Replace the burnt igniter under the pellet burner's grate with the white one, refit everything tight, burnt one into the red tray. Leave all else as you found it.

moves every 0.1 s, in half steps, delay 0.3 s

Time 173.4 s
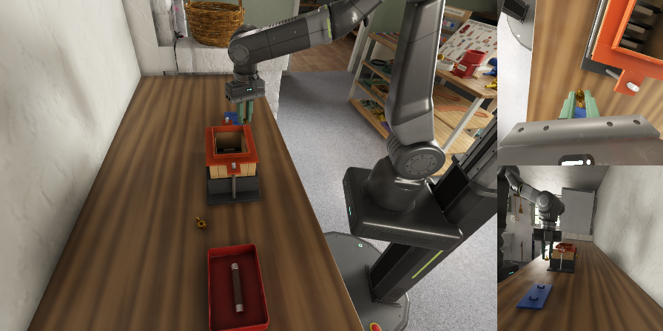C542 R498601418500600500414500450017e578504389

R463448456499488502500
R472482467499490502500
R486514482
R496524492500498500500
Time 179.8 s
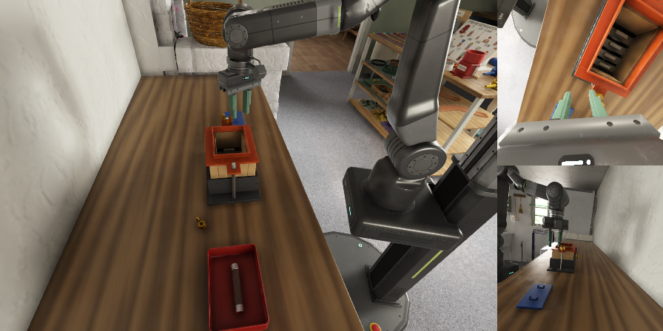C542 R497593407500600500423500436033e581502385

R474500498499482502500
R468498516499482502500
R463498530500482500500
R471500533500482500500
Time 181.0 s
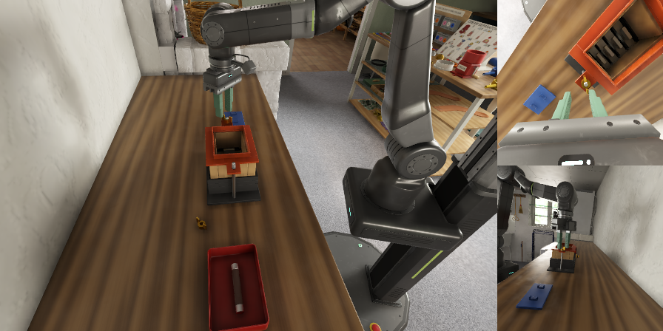C542 R485593411500600499445499416034e571507387

R516500522500484500500
R520500520500484500500
R527498507500482500500
R539498491500482500500
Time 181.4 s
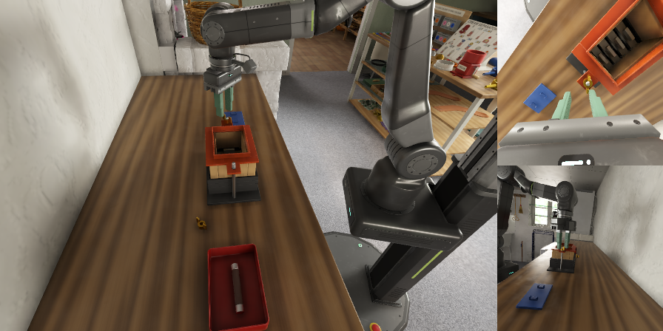C542 R486593413500600499450499413034e572506388

R541498481500482500500
R528498479500482500500
R508500479500482500500
R495500474501482498500
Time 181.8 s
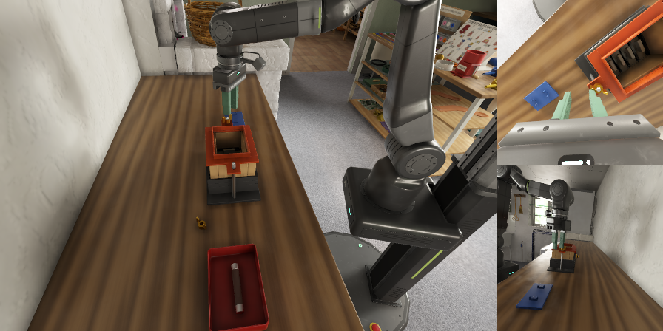C542 R492593413500600499462499408034e578504388

R490500473500482500500
R485500477500482500500
R474498488500482500500
R456500500500482500500
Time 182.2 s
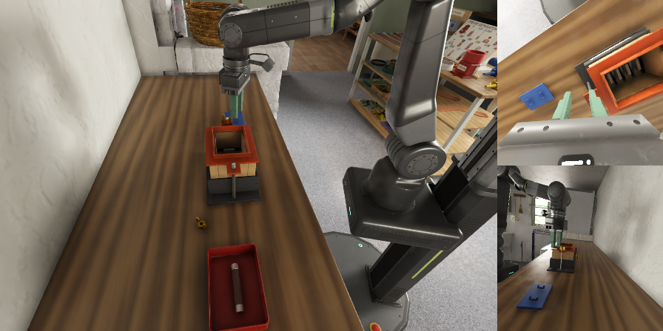C542 R493593408500600500477500403033e578503386

R452500507499482502500
R465500514499484502500
R483498520500484500500
R494498525500482500500
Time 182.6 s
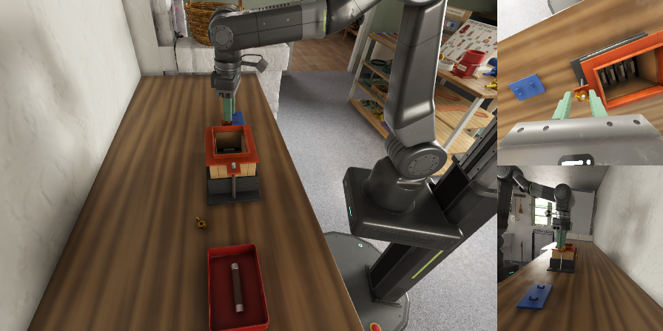C542 R486593407500600500489500401034e571507386

R501498528499482502500
R508498526500482503500
R520498520502482501500
R538498513500484500500
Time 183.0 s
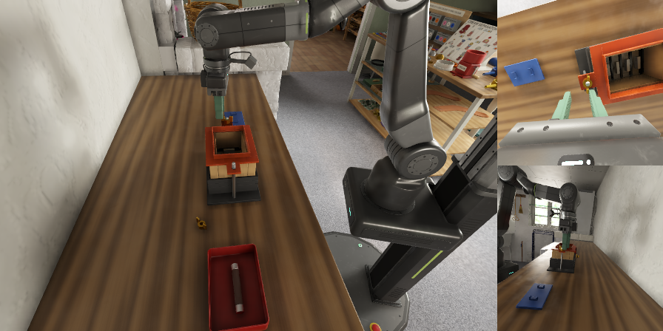C542 R482594411501600499503499400034e568508388

R544500505500484500500
R535498496501482498500
R521498485501482498500
R512500474500482500500
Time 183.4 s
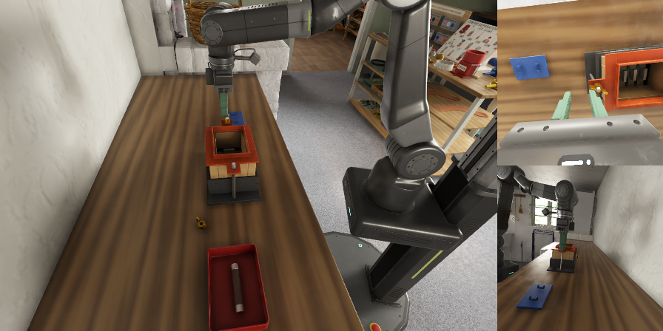C542 R487594415500600499515499401034e573506389

R505500469500482500500
R499500472500482500500
R482500477500486500500
R464498478
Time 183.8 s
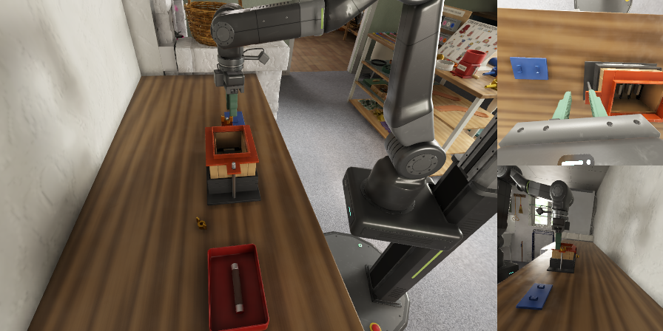C542 R491594411500600500529500404033e576504387

R455498484500498500500
R464500496
R490500503
R527494497
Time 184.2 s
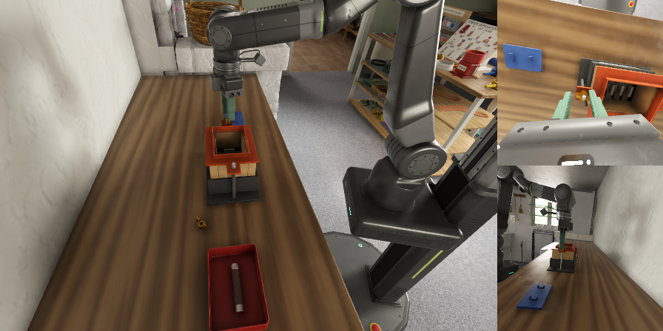C542 R486594406500600500537500407034e570507386

R540492492
R525496493
R506500499
hold
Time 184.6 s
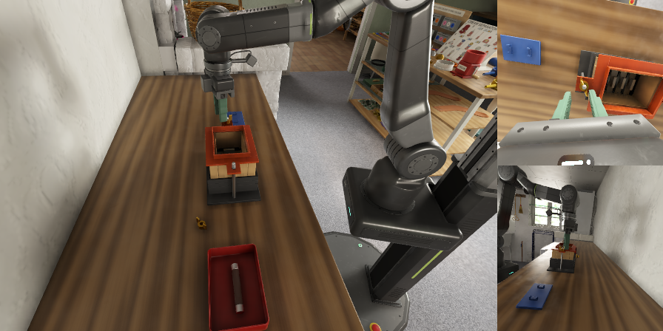C542 R486593406500600500537500407034e573506385

hold
R502474497500502500500
R499450487500506500500
R497444460500516500500
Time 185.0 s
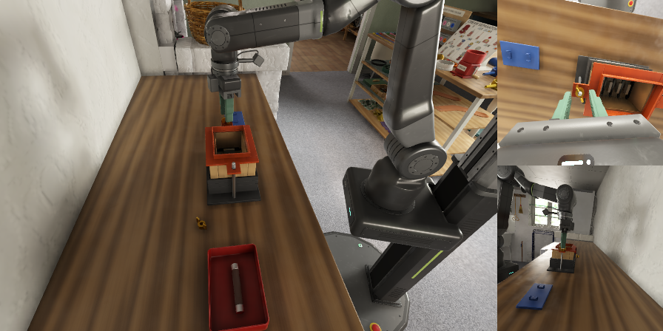C542 R488593405500600500537500407034e573505385

R491454434500528500500
R487482413500538500500
R485510399500544500500
R484524394500546500500
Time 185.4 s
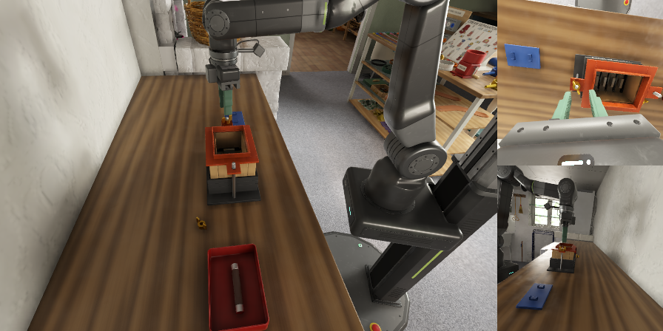C542 R487584399500600500528500404034e576504382

R484526394499546502500
R484526397497546500500
R486526398498546499500
R484526397500546500500
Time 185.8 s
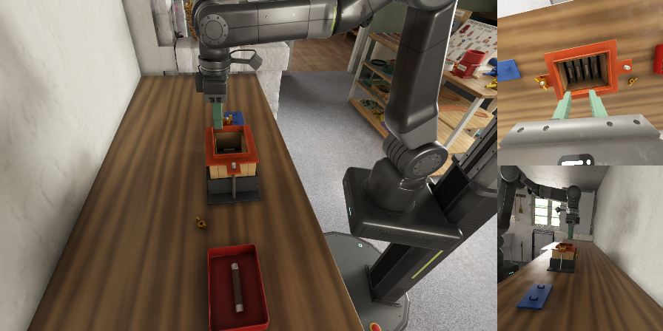C542 R483586377500600500495500400034e573506374

R484526397499546502500
R485534402499544502500
R486546411500540500500
R491568431498532499500
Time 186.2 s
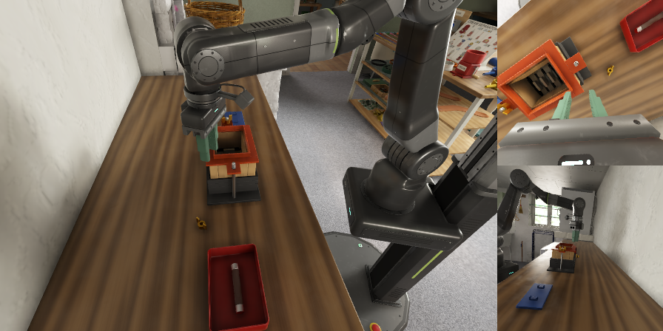C542 R479592354500600500461500408034e567510365

R495582456497520500500
R500576480499510502500
R501558496
R502536501
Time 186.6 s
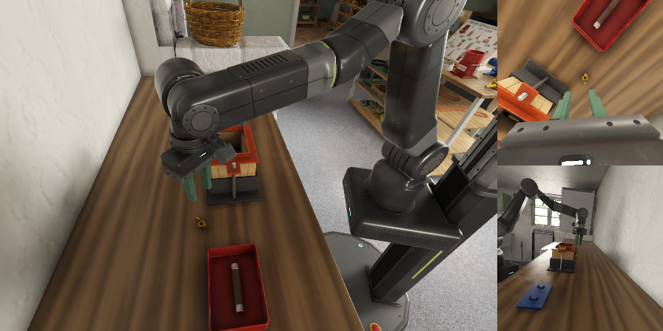C542 R476605336501600500437501422034e560517356

R503522502
R503508502
hold
hold
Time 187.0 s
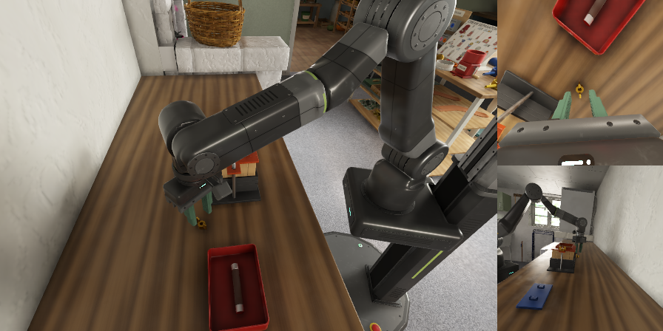C542 R476617334500600500435500424034e558519354

hold
hold
hold
R502498504
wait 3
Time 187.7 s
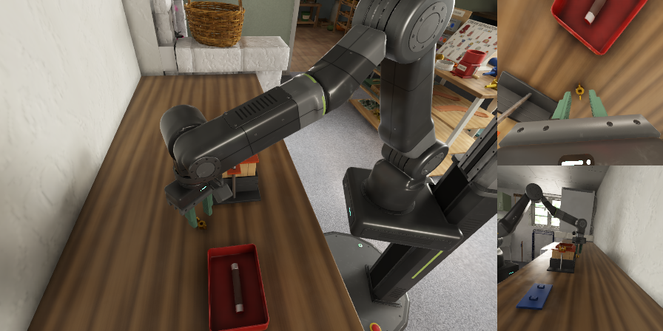C542 R476618334500600500435500424034e558519355

R503512500
R503526500
R503530502
R503524502
R503512502
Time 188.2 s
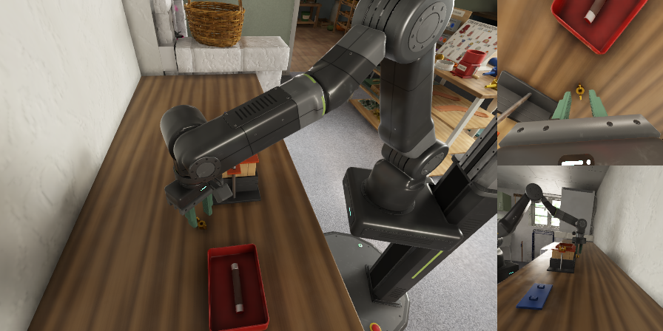C542 R476620334500600500435500424034e557520354

hold
hold
R502496501500500500466
hold
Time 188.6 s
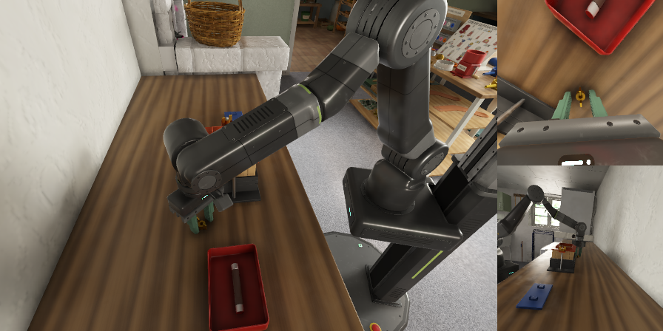C542 R476624334500600500435500424034e556521354

hold
hold
hold
hold
hold
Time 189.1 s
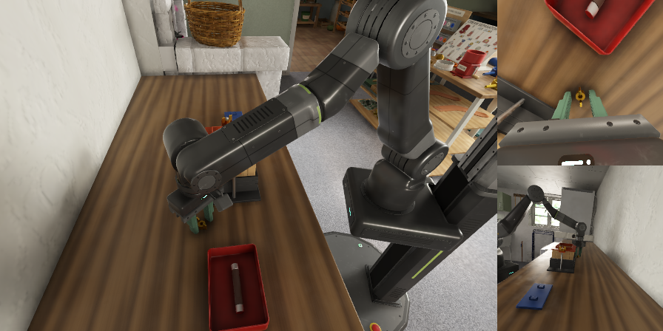C542 R476624334500600500435500424019e556521354

hold
R505478504
R508454509
R517430520499496502500
R528418530500492500500
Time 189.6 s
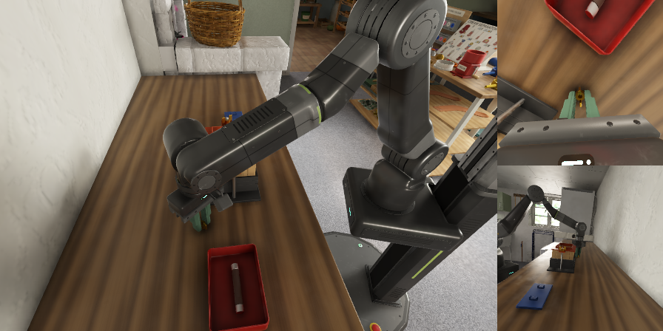C542 R476623334500600500435500424017e556520354

R536412539500490500500
R540416544500490500500
R541418545501488498500
R542420548501488498500
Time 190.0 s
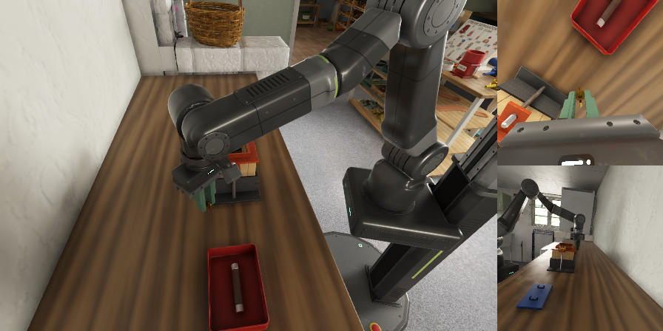C542 R481606340499600500439499420017e566512360

R543432549500488500500
R541448545500488500500
R531482532500492500500
R519512521500496500500
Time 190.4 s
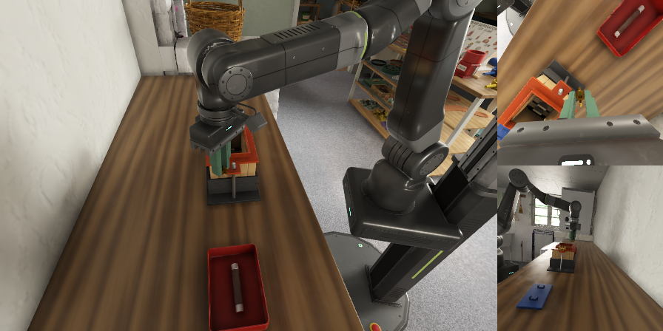C542 R490589351500600500447499415017e578505367

R508522509
R503518502
hold
R502502501
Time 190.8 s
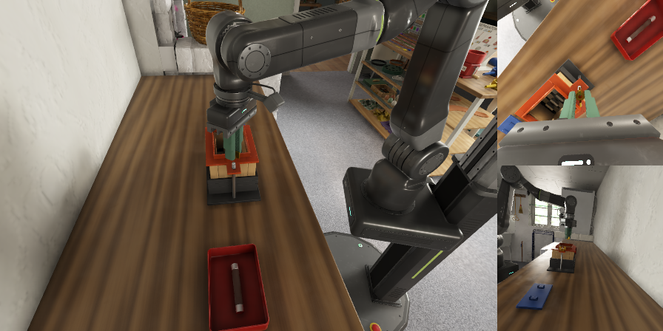C542 R494589356500600500450499413017e582503370

hold
hold
R503506502501496498500
R503512502501494498500
R503516500
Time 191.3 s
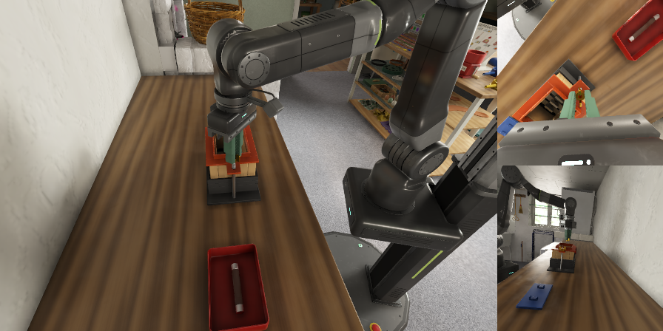C542 R494590356500600500450499413017e582503370

R503516500
R502512501
R502508501
hold
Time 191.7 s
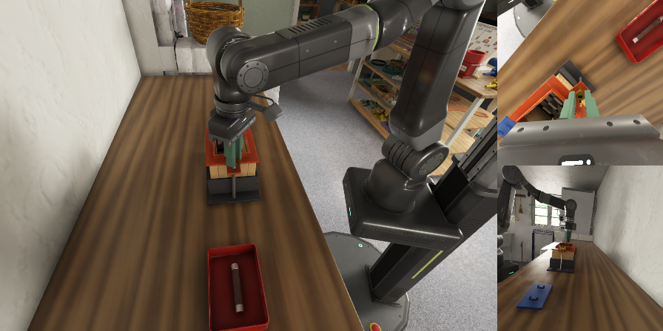C542 R495594356501600500453501412017e580503369

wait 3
R503500500
R503502500
hold
hold
R503502500500542500500
R503502500500584500500
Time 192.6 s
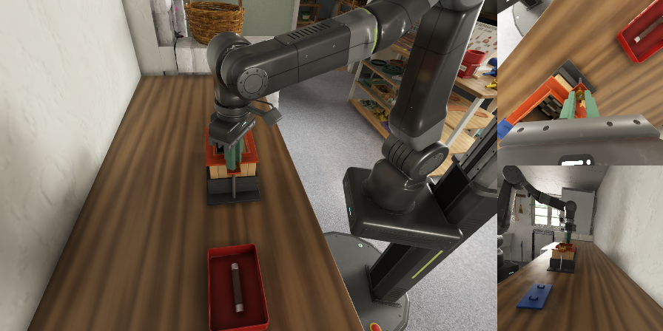C542 R494595356500600500453500412017e580504369

R503502500500598500500
R504502501500594500500
R504502501500560500500
R504502501501522498500
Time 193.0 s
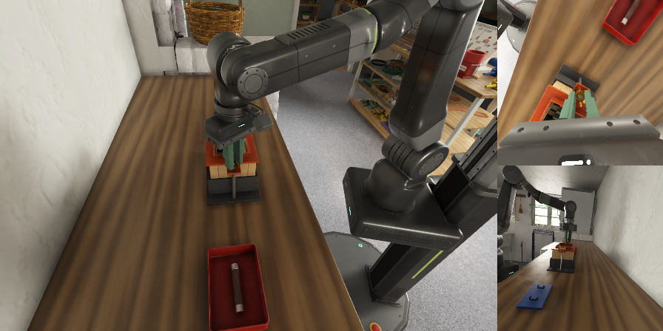C542 R494595356500600500416500445017e580504369

hold
hold
R504502501500500500517
hold
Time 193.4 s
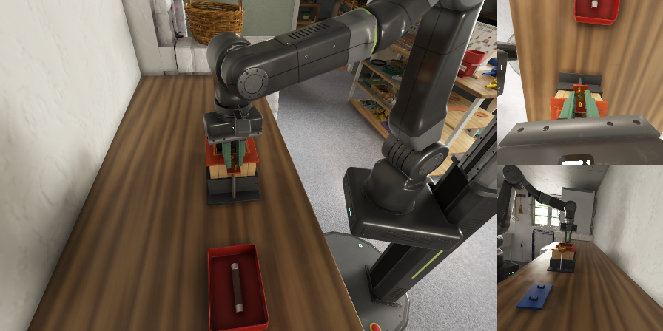C542 R494595356500600500405500469017e580504369

hold
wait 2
R502498501
hold
hold
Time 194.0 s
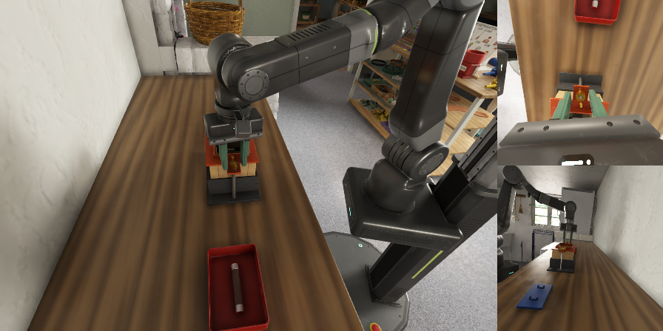C542 R495596356500600500405500469034e580504369

R499488487
R497480473
R496484472
R491494478
R483500483500492500500
R477500488500484500500
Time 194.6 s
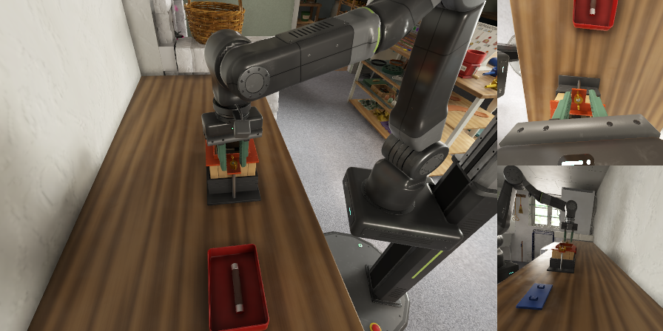C542 R494593351500600501405500469034e580504368

R476498495500482500500
R478498506499482502500
R479498525499482502500
R483500540500482500500
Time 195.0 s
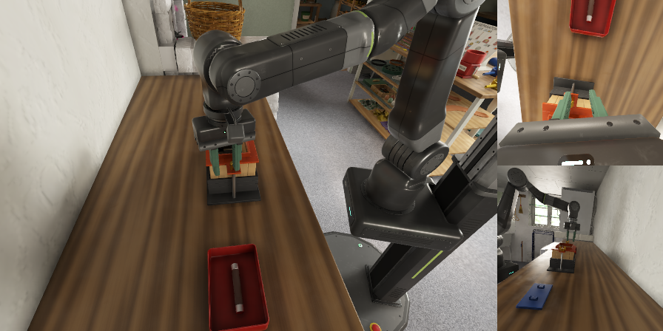C542 R489593348501600501408501460034e575506365

R490500537500484500500
R503500527500482500500
R519498519500482500500
R528498516502482501500
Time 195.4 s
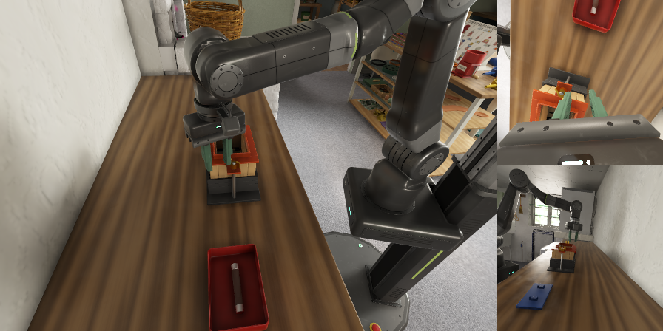C542 R485593354501600500414501448034e573507367

R532498511502482501500
R530498500500482500500
R534498480500482500500
R538498466500484500500
